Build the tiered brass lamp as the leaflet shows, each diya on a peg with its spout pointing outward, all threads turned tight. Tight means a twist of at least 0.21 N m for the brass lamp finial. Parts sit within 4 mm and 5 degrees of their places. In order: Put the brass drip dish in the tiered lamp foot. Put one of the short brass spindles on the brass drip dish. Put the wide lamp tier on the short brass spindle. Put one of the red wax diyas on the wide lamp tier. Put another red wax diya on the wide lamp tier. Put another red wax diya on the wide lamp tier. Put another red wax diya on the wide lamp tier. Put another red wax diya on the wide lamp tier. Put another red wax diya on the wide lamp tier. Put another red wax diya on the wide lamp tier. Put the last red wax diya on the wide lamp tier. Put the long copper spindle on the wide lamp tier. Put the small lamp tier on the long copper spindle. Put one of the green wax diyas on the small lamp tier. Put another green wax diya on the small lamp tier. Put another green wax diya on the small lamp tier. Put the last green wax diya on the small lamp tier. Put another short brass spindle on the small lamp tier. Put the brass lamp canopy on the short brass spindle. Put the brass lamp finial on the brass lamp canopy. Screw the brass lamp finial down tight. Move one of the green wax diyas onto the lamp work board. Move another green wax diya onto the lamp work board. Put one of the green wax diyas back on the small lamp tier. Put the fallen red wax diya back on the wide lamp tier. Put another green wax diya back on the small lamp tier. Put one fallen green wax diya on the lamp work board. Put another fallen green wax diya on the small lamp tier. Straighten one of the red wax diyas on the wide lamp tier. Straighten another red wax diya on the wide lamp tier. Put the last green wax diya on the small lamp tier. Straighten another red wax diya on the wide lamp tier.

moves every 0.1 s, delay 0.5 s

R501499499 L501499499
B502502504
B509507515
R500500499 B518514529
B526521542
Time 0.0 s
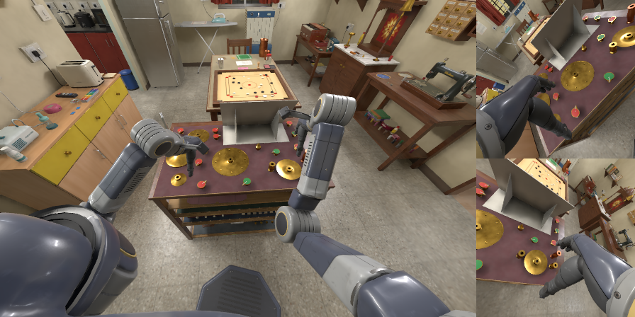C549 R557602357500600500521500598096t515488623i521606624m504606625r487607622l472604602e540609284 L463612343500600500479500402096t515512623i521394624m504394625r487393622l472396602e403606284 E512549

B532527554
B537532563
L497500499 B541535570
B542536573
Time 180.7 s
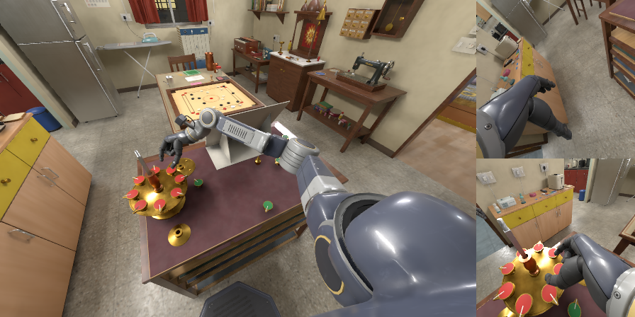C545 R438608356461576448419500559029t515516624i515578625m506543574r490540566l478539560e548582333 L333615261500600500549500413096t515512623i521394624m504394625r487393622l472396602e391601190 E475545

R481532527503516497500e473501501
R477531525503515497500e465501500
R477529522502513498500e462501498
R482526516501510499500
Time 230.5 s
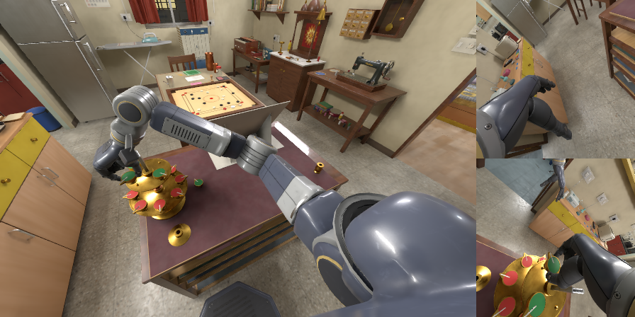C545 R420590322495599513405500469022t515520624i514569626m506545563r489542556l478541551e514577329 L333615261500600500549500413096t515512623i521394624m504394625r487393622l472396602e392601189 E475545

R502506499t500504499i501496499r500501500
R502501499t500499500i500501500r500499500
Rt501498500i500502500r500499500
Rt501497500i500503500
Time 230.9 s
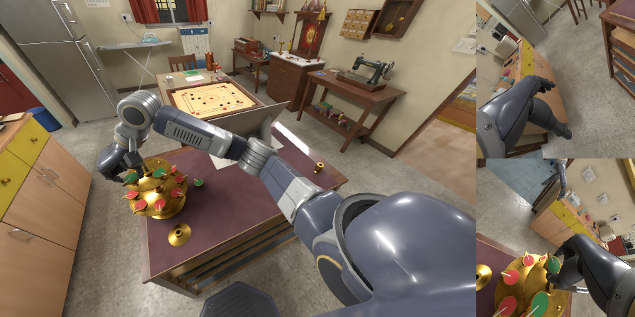C545 R421595323495599513405500468022t515520624i514569626m506545563r489542556l478541551e516580329 L333615261500600500549500413096t515512623i521394624m504394625r487393622l472396602e392601190 E475545

Rt500496500i500504500
Rt500493500i500508500m500499505r500500503l500500503
R501499499t500497500m500500506r500499504l500499503
Ri500504500m500500507r500499507l501498506
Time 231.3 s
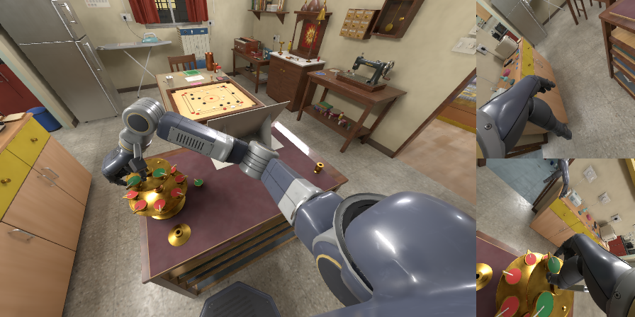C545 R421597323495599514405500468023t514520624i515571626m506545563r490543556l478541551e516581329 L333615261500600500549500413096t515512623i521394624m504394625r487393622l472396602e392601190 E475545

Rm500500506l500499504
Rm500499505r500499504l500500503
Rr500500502l500500502
Rr500500502
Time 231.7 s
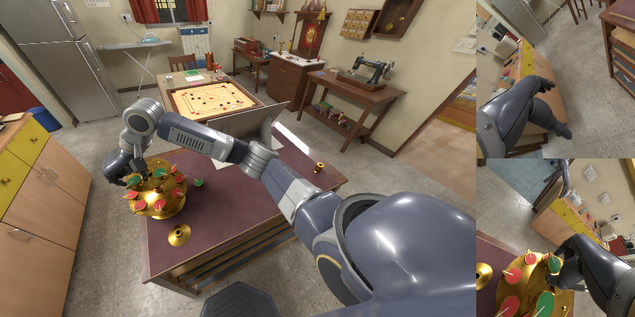C545 R421597323495599513405500468029t515515624i514575626m506544564r490542557l478541551e516581329 L333615261500600500549500413096t515512623i521394624m504394625r487393622l472396602e392601190 E475545

Rr500500502
Rl501500501
R502497499t500499500i500501500
R502485499e497489502
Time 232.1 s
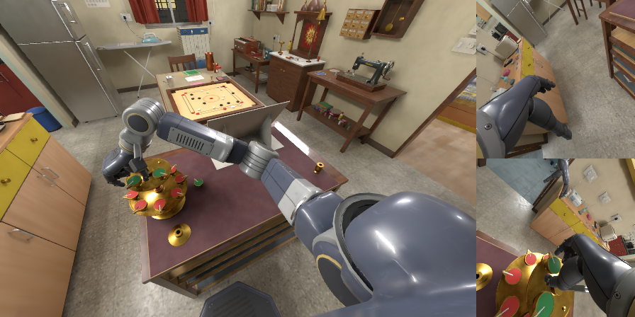C545 R421597323495599513405500468032t515514624i514579626m506544572r490541563l478540557e516581329 L333615261500600500549500413096t515512623i521394624m504394625r487393622l472396602e392601190 E475545

R502473497l500499501e495481503
R504469486500504500500
R509472475499507500500
R525482478498507499500
R541493491496506499500
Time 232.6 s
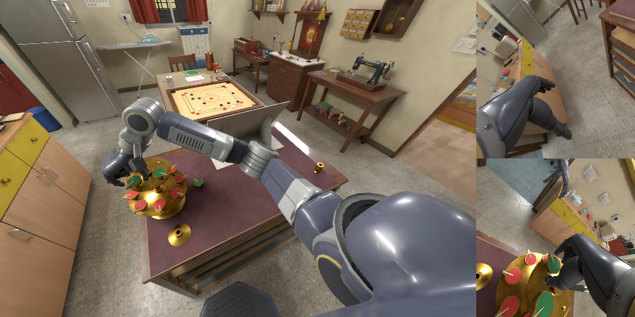C545 R421596323495599513405500468033t515514624i514580626m506543574r490540566l479540559e516581329 L333615261500600500549500413096t515512623i521394624m504394625r487393622l472396602e392601190 E475545

R548499512494506499500e535512509
R547502529492507498500e538511508
R542507539492508498500e537512505
R536512541492508498500
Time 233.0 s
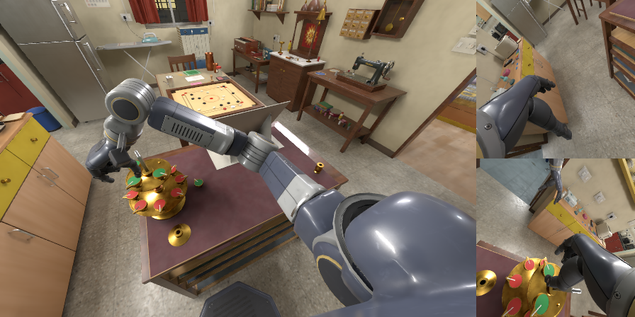C545 R426584315497599513403500475033t515513624i514580626m506543574r490540566l478539560e517574331 L333615261500600500549500413096t515512623i521394624m504394625r487393622l472396602e392601190 E475545

R530521540492507499500
R525530538493506499500
R520537536495506499500
R516542534496505500500
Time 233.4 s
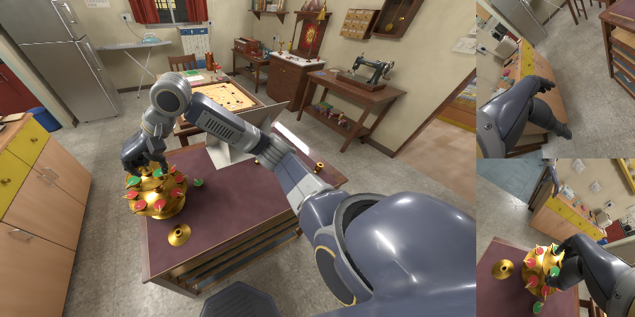C545 R443584322499600504401500484033t515513624i514580626m506543574r490540566l478539560e528578333 L333615261500600500549500413096t515512623i521394624m504394625r487393622l472396602e391601190 E475545

R512545531496505500500
R509546529496504500500e508517491
R508547528497504500500e505513493
R507547526497503500500
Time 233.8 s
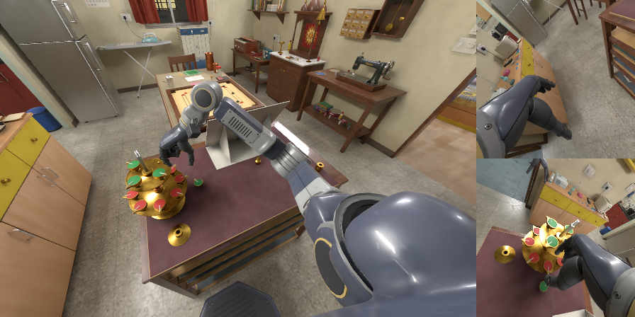C545 R455595339500600493400500495033t515513624i514580626m506543574r490540566l478539560e541587332 L333615261500600500549500413096t515512623i521394624m504394625r487393622l472396602e391601190 E475545

R501546519498498500500
R494544509499494500500
R490536500499492500500
R491526495500493500500
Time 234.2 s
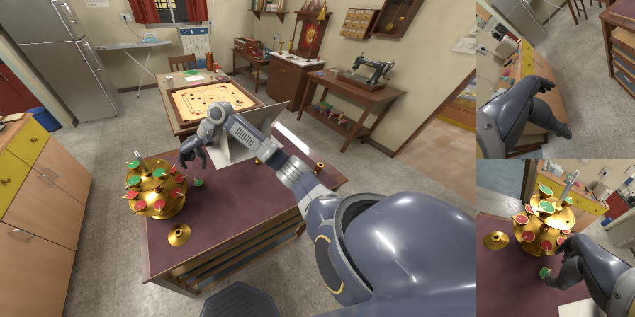C545 R459615353500599486400500501033t515513624i514580626m506543574r490540566l478539560e546596328 L333615261500600500549500413096t515512623i521394624m504394625r487393622l472396602e391601189 E475545

R496513495501496500500
R500504498
hold
hold
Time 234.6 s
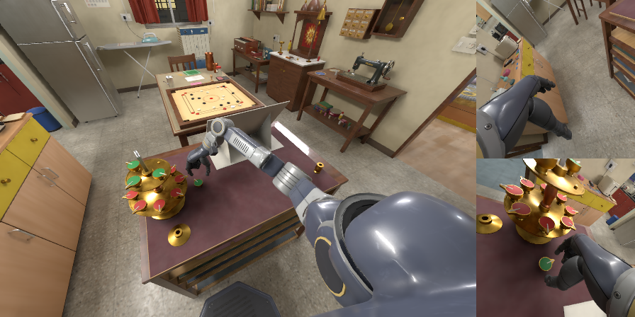C545 R458636359501598482400500495033t515513624i514580626m506543574r490540566l478539560e542601325 L333615261500600500549500413096t515512623i521394624m504394625r487393622l472396602e391601189 E475545

hold
hold
hold
R501498499
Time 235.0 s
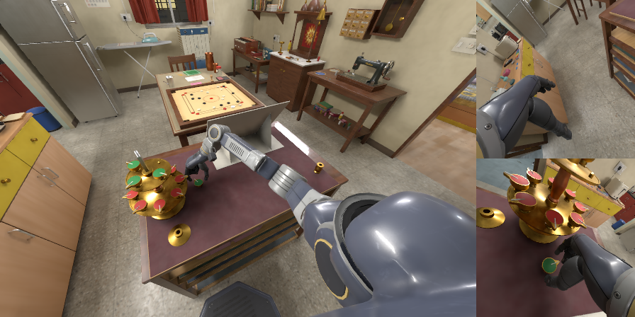C545 R456640358502598483400500492033t515513624i514580626m506543574r490540566l478539560e540602324 L333615261500600500549500413096t515512623i521394624m504394625r487393622l472396602e391601189 E475545

hold
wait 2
R500506498
R500512497
R500514497
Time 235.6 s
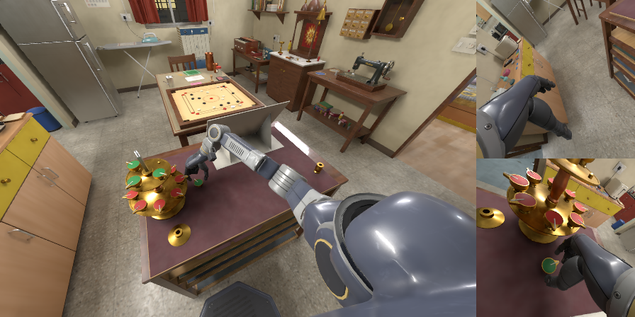C545 R456640358502599483400500492033t515513624i514580626m506543574r490540566l478539560e540602324 L333615261500600500549500413096t515512623i521394624m504394625r487393622l472396602e391601189 E475545

R501512498
R502508499
hold
R501499500500500501500
R501499499t500504500i500495500
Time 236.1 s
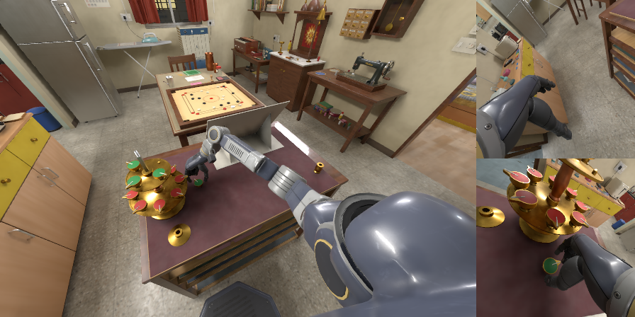C545 R456642358502599483400500492033t515513624i514580626m506543574r490540566l478539560e540603324 L333615261500600500549500413096t515512623i521394624m504394625r487393622l472396602e391601189 E475545

Rt500505500
Ri500494500
Rt500504500i500494500
Rt500504500i500494500
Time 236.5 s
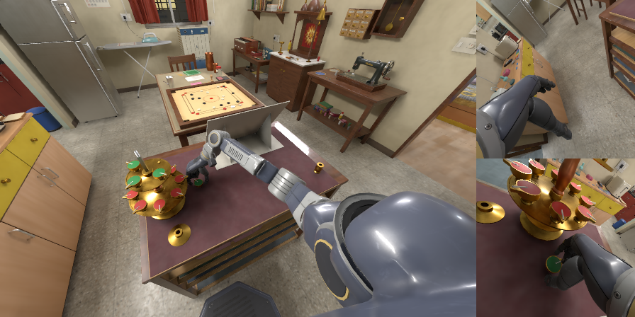C545 R456646357502599483400500492033t515513624i514580626m506543574r490540566l478539560e540604323 L333615261500600500549500413096t515512623i521394624m504394625r487393622l472396602e391601189 E475545

Ri500493500
Rt500499500i500496500
Rt500504500i501494499r500500499
Rt501509499i502491498m500500498r500500497l501501498
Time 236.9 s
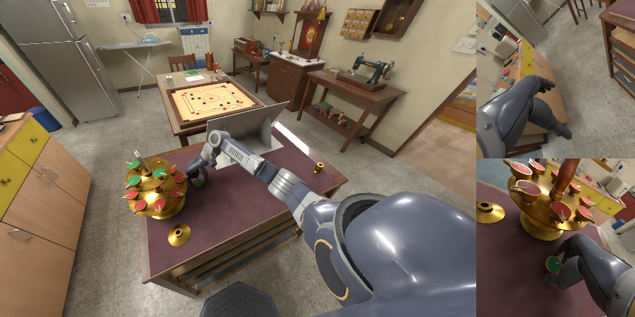C545 R456646357501599483400500492027t515517624i515576626m506543574r490540566l478539560e540605323 L333615261500600500549500413096t515512623i521394624m504394625r487393622l472396602e391601189 E475545

Rt501513498i502489497m500500497
Rm500500497r500500497l501501497
Rt501514497i501488497m500500497r500500497l501500497
Ri501487497m500500497
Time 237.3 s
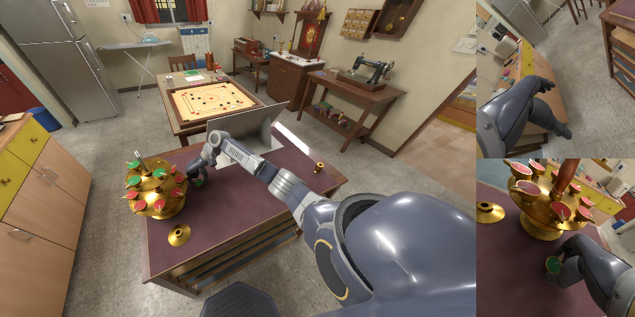C545 R456646357501599483400500492023t515519624i514571626m506543574r490540566l478539560e540605323 L333615261500600500549500413096t515512623i521394624m504394625r487393622l472396602e391601189 E475545

Rm500500497r500500497l500500498
Rt501514498m500500497r500500497l500500498
R501498500m500500497l500500498
R501492500i502486497m500500497r500501497l500501498
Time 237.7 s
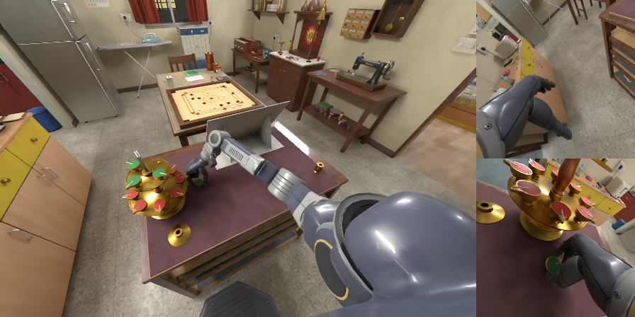C545 R456646357501599483400500492021t515520624i516569625m507543571r490540563l479540557e540604323 L333615261500600500549500413096t515512623i521394624m504394625r487393622l472396602e391601189 E475545

R501484500500501500500e501492506
R499473503500505500500t501514497m500501498l500501498e502489508
R497464507500509500500e501487509
R495461510500513500500m500501498r500501499l500501499e499486509
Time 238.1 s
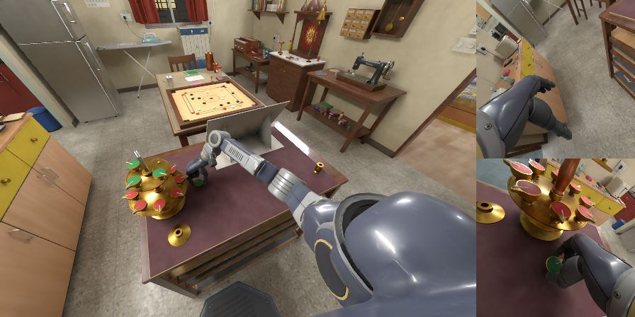C545 R456646357501599483400500492021t515520624i515570625m507543567r490540560l479540554e540605323 L333615261500600500549500413096t515512623i521394624m504394625r487393622l472396602e391601189 E475545

R493463513500517500500e498486508
R492468514500519500500e497487507
R492472514500518500500m500501500r499501499e497487506
R492475514500518501500
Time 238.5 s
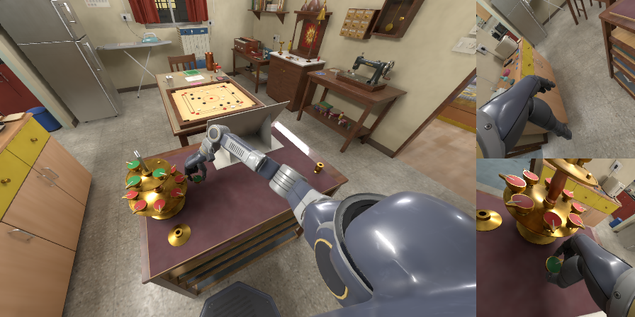C545 R455637358500599483400500497021t515520625i515570626m507544564r490541557l478541552e541602324 L333615261500600500549500413096t515512623i521394624m504394625r487393622l472396602e391601189 E475545

R493476514500519501500
R492477514500519500500
R492477513500518500500
R492477513500518500500
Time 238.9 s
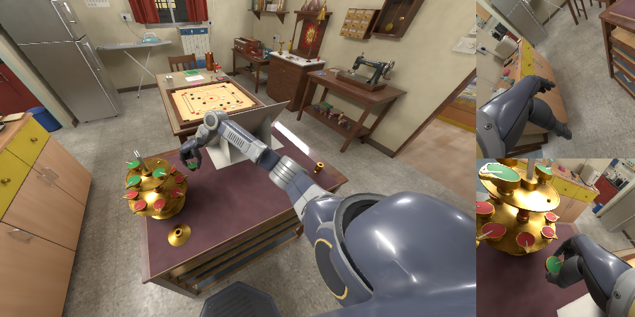C545 R451621365496599483403500525022t515521624i515570626m507545563r490542556l478542551e540595329 L333615261500600500549500413096t515512623i521394624m504394625r487393622l472396602e391601189 E475545

R492476512500518500500
R492476510500519500500
R491476507500519500500
R490476504501518500500e487479504
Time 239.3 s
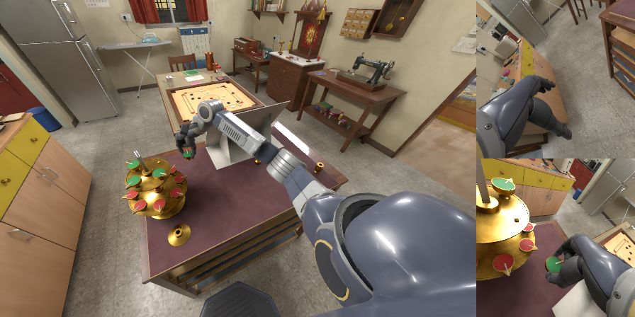C545 R447613371492598485412500548022t515521624i515570626m507545563r489542556l478542551e538591330 L333615261500600500549500413096t515512623i521394624m504394625r487393622l472396602e391601189 E475545

R489475499501518500500
R488474489500518500500
R486473476500516501500
R487479463500511500500
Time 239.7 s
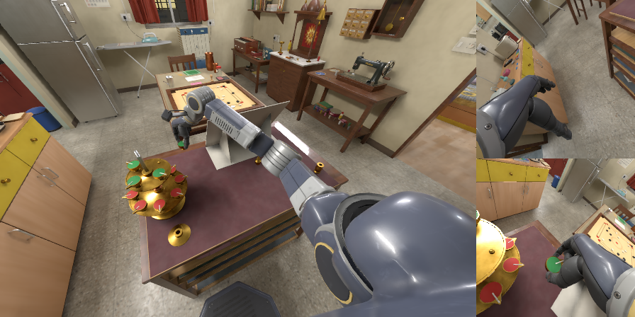C545 R443603376488598487429500570022t515521624i515570626m507545563r489542556l478542551e534584332 L333615261500600500549500413096t515512623i521394624m504394625r487393622l472396602e391601189 E475545

R489487453500505500500
R490494450
R492501454e490501497
R495508468e494505497
